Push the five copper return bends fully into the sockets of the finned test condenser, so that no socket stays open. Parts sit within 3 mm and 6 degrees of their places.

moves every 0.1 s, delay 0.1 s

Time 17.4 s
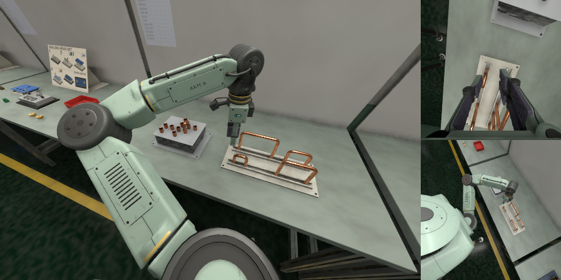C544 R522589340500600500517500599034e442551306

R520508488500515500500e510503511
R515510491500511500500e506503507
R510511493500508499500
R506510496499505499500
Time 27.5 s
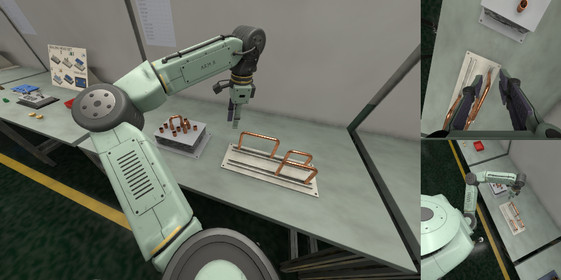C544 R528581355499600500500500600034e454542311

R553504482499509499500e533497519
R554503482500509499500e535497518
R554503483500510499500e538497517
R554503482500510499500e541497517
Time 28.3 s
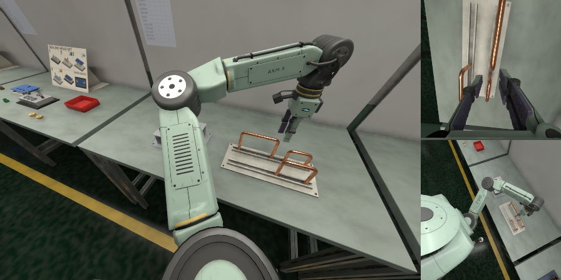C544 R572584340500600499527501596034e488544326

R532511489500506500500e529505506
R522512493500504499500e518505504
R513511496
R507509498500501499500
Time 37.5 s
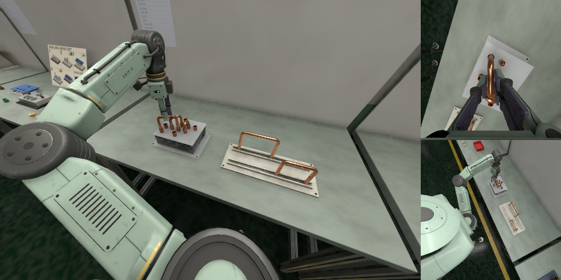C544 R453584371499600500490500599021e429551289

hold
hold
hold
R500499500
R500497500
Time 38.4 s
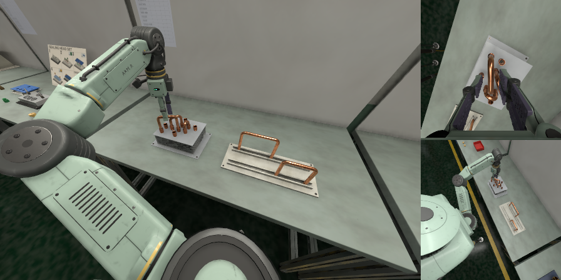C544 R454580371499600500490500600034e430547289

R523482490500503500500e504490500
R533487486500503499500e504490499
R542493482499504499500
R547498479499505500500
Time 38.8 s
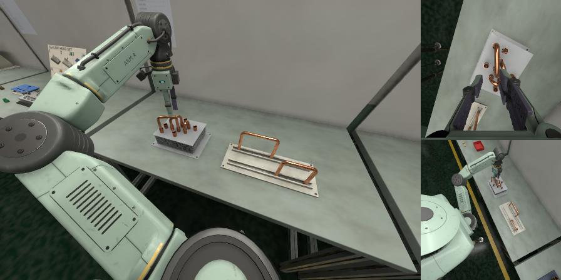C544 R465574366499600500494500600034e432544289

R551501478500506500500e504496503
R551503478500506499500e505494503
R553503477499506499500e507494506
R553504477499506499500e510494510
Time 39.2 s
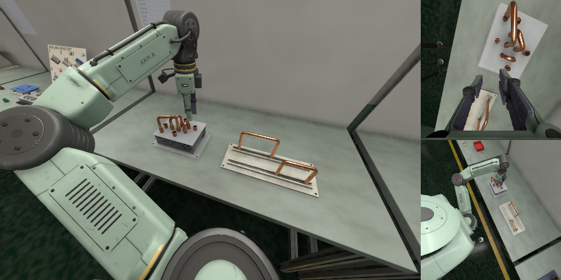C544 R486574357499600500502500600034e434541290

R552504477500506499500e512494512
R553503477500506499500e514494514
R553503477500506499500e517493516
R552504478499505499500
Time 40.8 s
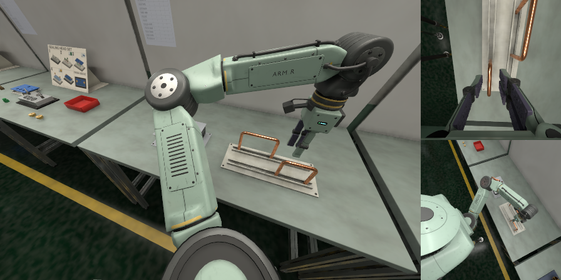C544 R570582320499600500534501594034e483540324

R513511495
R506509498e503500501
R502505499
R500503499
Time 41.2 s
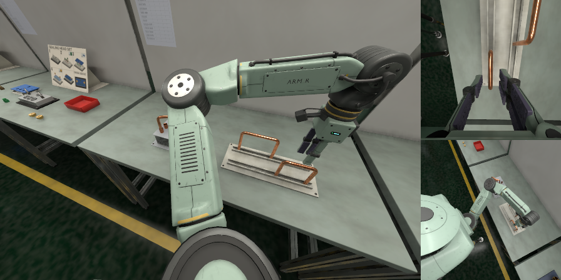C544 R575586318500600500535500593034e486541325

R500501500
hold
hold
hold
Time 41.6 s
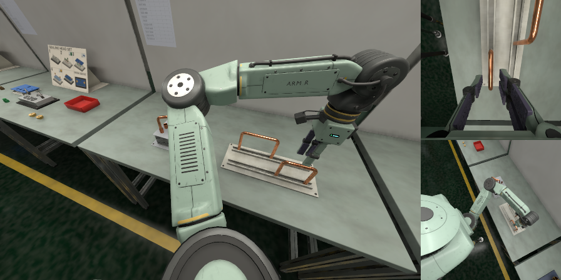C544 R575586318500600500535500593034e486541325

R500502500
R500505500
R500512500
R500518500
R500521500
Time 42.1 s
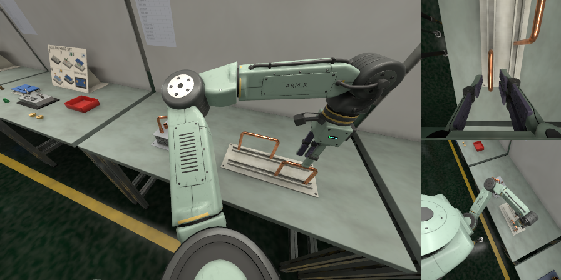C544 R575590318500600500535500593034e486543326

R500519500
R500513500
R500507500
hold
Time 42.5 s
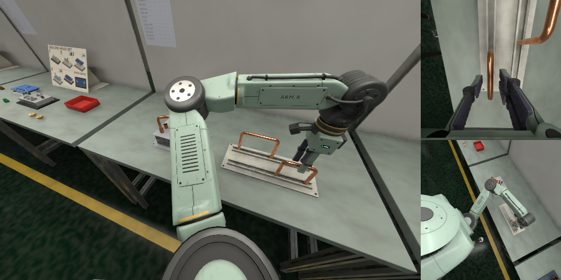C544 R575597318500600500535500593034e486546327

hold
R500500500501500500466
Re500496498
hold
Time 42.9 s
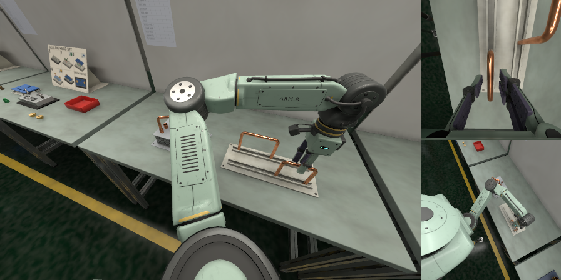C544 R575597318500600500536500593030e486546327

hold
hold
hold
hold
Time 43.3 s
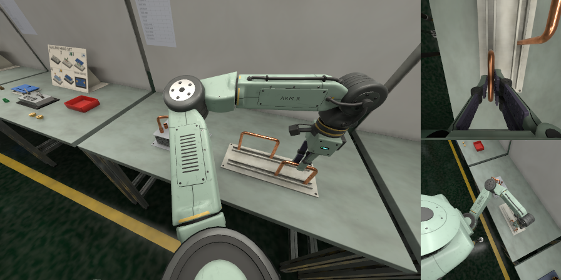C544 R575597318500600500535500593012e485545327

hold
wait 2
R500499500
R500497500
R500491500
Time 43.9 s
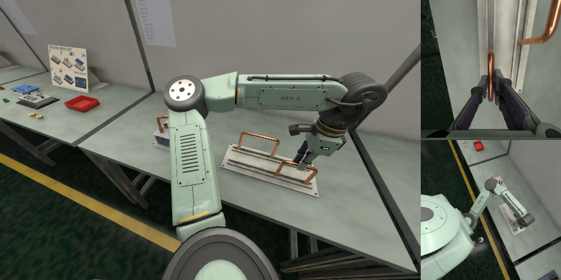C544 R575596318500600500535500593011e485545327

R500484500
R500474500
R500465500e503484493
R499455500e504479490
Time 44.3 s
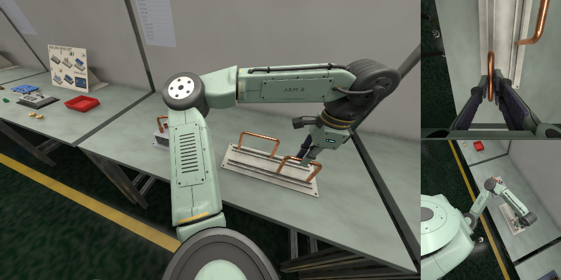C544 R575586318500600500536500593011e486541325

R498451501e504480490
R494453504500498500500e501482490
R489459507500495500500e496484489
R479470511500491500500e486488489
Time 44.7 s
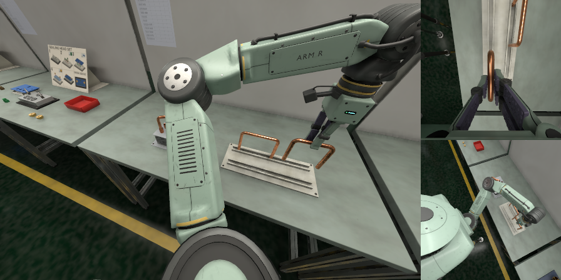C544 R572567319501600500533499595011e486533321

R470480515500488501500e477493490
R462490520500485501500e469498490
R457497523500482500500e464502489
R454501524500481500500e462505487
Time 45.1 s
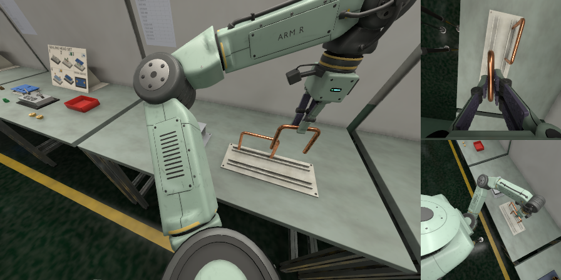C544 R558562327500600500512500599011e473532316

R454502524500481501500e464505486
R453502525499481501500e466505485
R453502525500481501500e468505484
R452503526500480501500e469505483
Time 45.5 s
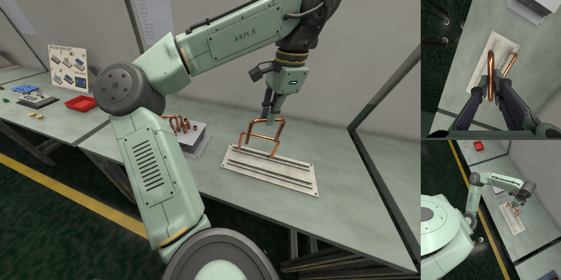C544 R538563338500600500484500599011e459535310

R454502524500481500500e473504483
R453502525500481500500e475504483
R453503525500481501500e478505484
R452502525500480501500e481504485
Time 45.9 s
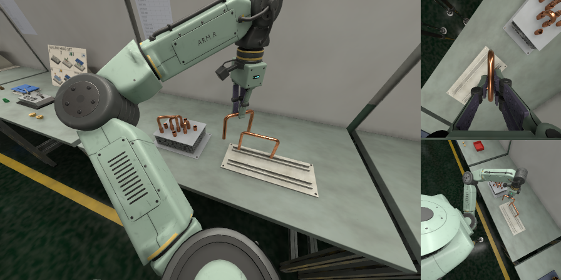C544 R516564349500600499454501589011e448537303

R453502525501481501500e484503486
R453502525501481501500e486503487
R454502524500481501500e489502489
R453502524500481500500e491502491
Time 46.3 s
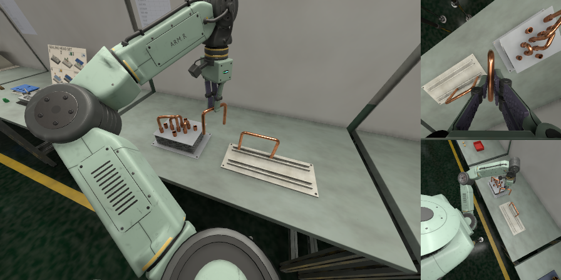C544 R499565358500600499434500575011e442538298

R453502525501481500500e492502492
R453503525501481501500e494502495
R455503524501481501500e497501498
R459506522500483501500e499502501
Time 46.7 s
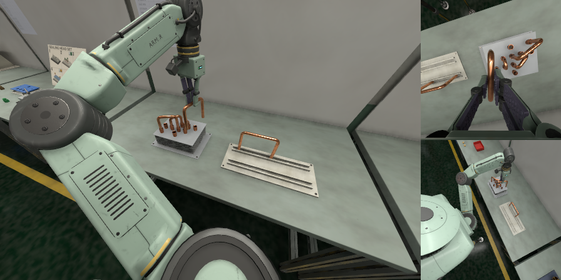C544 R479566369500600500416500554011e439540296

R463508519500485501500e499504501
R472510515501488501500e498505501
R481511511501492500500e497505500
R489510507501495500500
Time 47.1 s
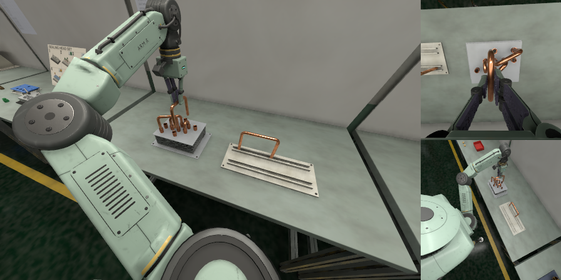C544 R466570375500600500407500538011e438541296

R494508504
R499505501
R500502500
hold
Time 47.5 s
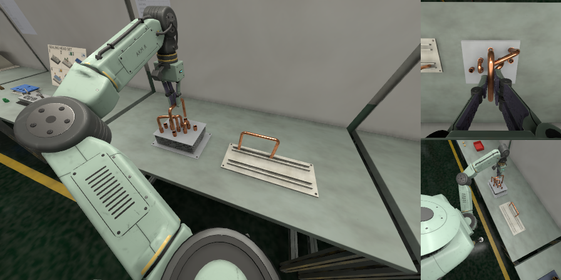C544 R465572376500600500407500536011e438543296

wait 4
R501500499
hold
hold
hold
R500501500
R500502500
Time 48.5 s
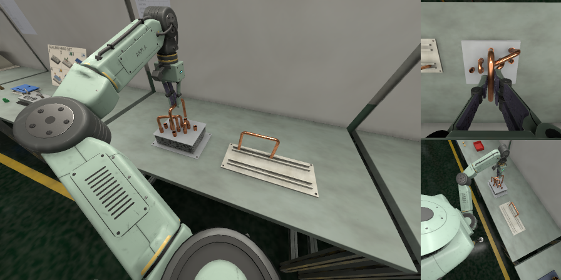C544 R465572376500600500407500536011e437543296

R500506499500499501500
R500509499
R500511499
R500512499
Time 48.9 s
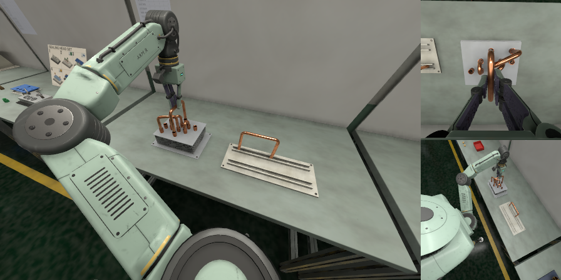C544 R465575376499600500406499535011e436544296

R499511500
R499510500
R500507500
R500504500
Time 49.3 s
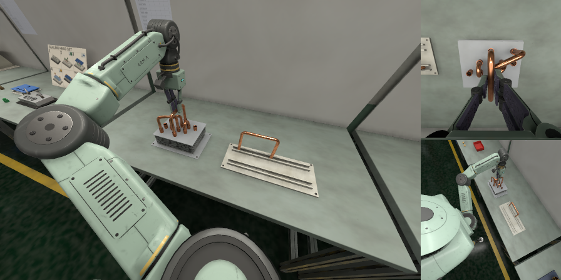C544 R465580376499600500406499535011e435547295

hold
R500503500
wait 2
R500502500
R500501500499500500522
hold
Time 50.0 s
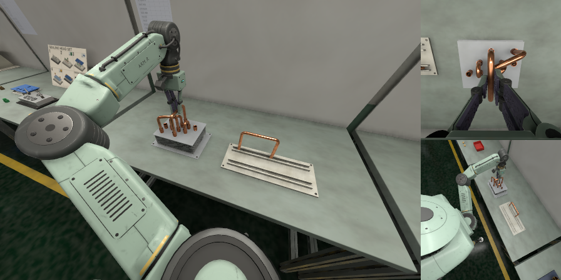C544 R465580376499600500406499535012e435547296

R500500500
hold
hold
hold
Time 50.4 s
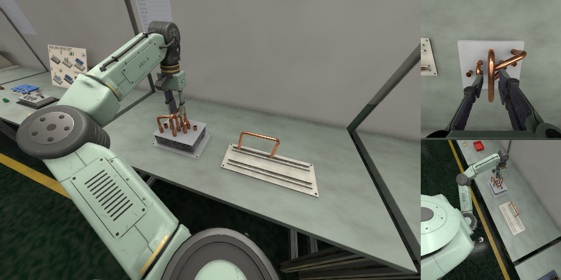C544 R465580376499600500406499535034e435547296

hold
R500499500
R500497500
R501492500
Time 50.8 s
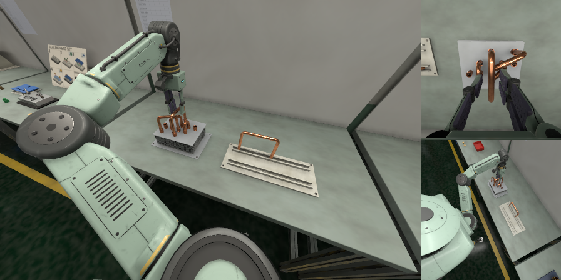C544 R465580376499600500406499535034e435546296

R502488499500501500500e504492500
R505483498500503500500e505489499
R509480497500505499500e506490501
R516481496500509499500e507492502
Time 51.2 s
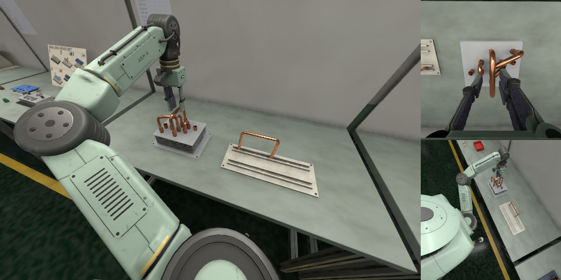C544 R466574375499600500407499538034e437543296

R522487494500512500500
R529493491500515500500
R533498490500517500500
R534502489500519500500e504501506
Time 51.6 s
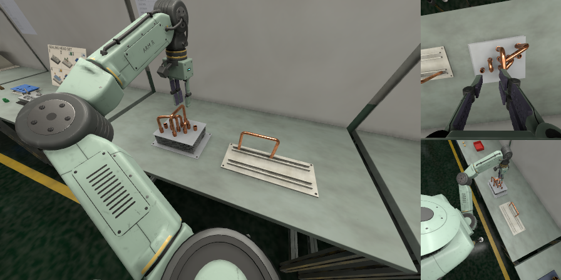C544 R476569372499600500416499554034e439542297

R535503489499519500500e505500506
R536504489499519499500e506501508
R536504489499519499500e506503509
R535504489500519499500e507504510
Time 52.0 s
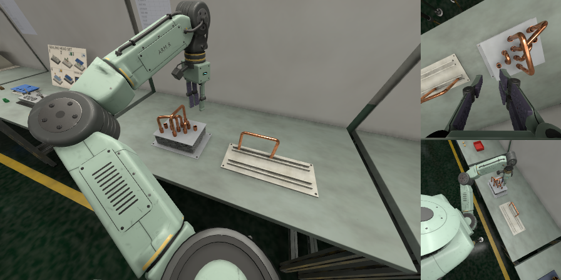C544 R491570368499600500434500575034e442542301

R536503489500520500500e509503511
R536503489500520500500e510503512
R535503489499519499500e511503513
R535504488499519499500e512503513
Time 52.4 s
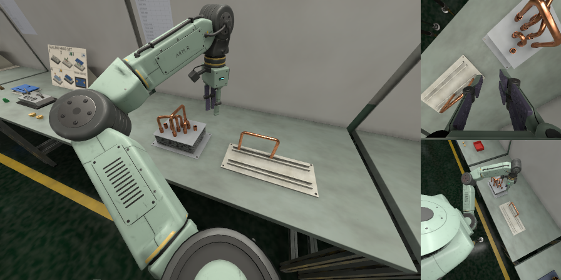C544 R506572363499600500458499591034e446543305

R536503489500519499500e514503514
R536503489500519500500e515503514
R535503489500519500500e516503514
R536504489500520499500e518503515
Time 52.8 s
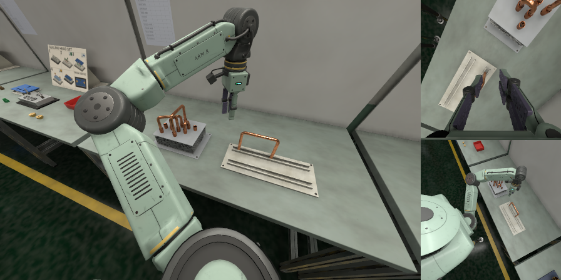C544 R521573358499600500485500599034e453544311

R535504489500519499500e518503514
R534504489499519499500e519503514
R534504489500518500500e521503514
R532506491500517500500e520504513
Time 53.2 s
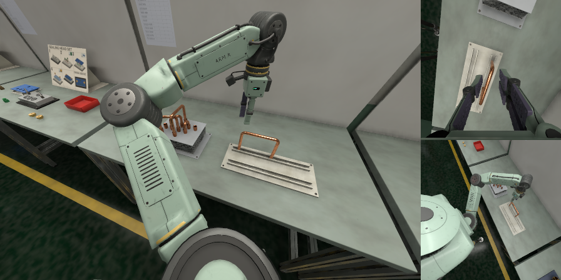C544 R536575353500600499513501599034e461545317

R529509491500515499500e517506512
R521511494500512499500e511506509
R514512495500508499500
R508511497500505500500
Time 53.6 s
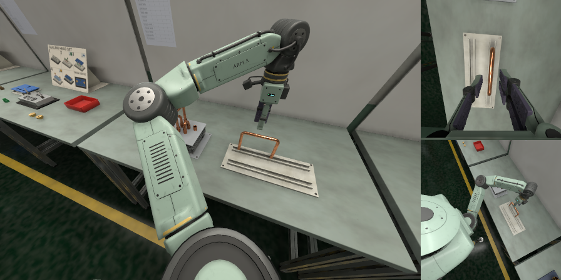C544 R546579350500600500533500595034e466548321

R505508498
R502505500
hold
hold
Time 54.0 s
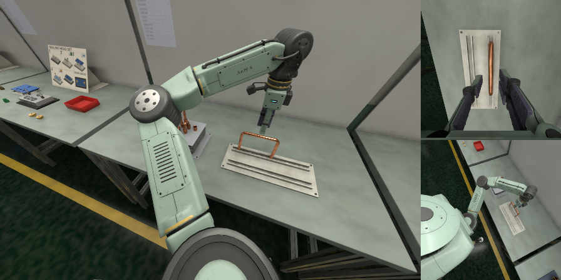C544 R548582349500600500535500593034e467549322

R500500500
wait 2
R500502500
R500505500
R500513499
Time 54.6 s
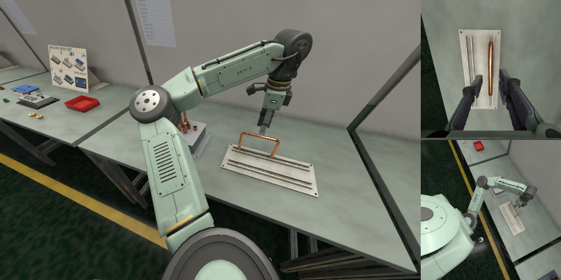C544 R548583349500600500535500594034e467550322

R500519499
R499521500
R500518500e496507500
R500512499e497503499
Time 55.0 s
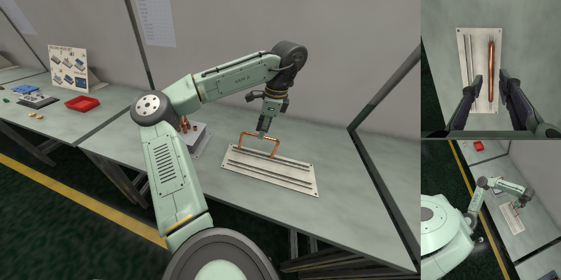C544 R548590349500600500535500594034e465554323

R500506500
hold
hold
R500500500500501500466
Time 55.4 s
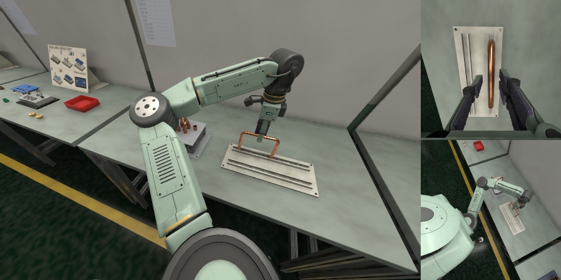C544 R548592349500600500535500594034e465554323

hold
R500500500500500500500
hold
hold
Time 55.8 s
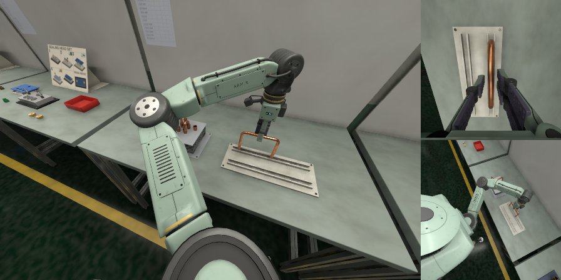C544 R548592349500600500536500593017e465554323

hold
hold
hold
hold
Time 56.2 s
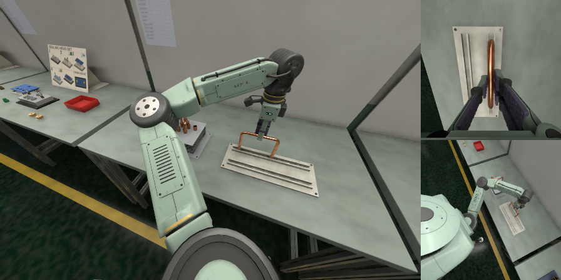C544 R548592349500600500536500593011e465554323

hold
R500499500
R500497500
R500491500
R500485500
R499475500
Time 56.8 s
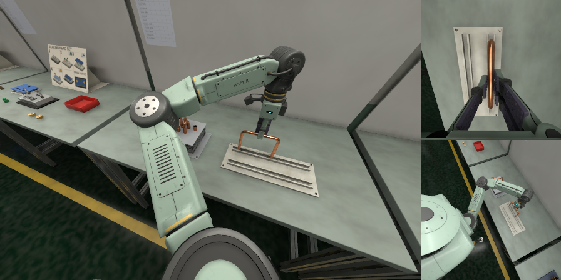C544 R548589349500600500536500593011e465552323

R496467501e503483495
R491461503500499500500e500480492
R484461505e497483491
R473464508500498500500e490487489
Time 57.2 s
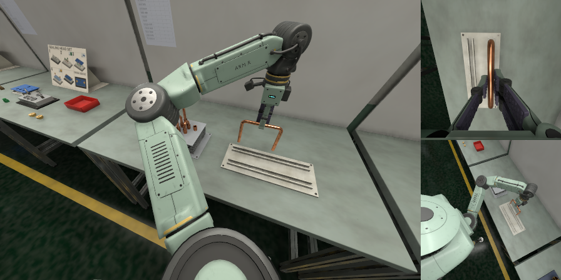C544 R544574350500600500535500594011e466546320

R465471511500497500500e485491488
R458475513500496500500e480494486
R454479514500496500500e480495485
R451480516500496501500e479490481
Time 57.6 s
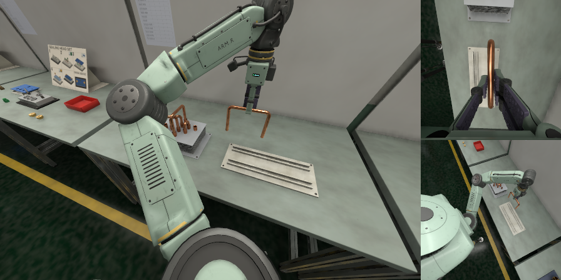C544 R528563356501600500530500595011e458543314

R451480516500496501500e482484478
R451480515500496501500e484480475
R451481515500496500500e487481476
R450480515501495500500e488483476
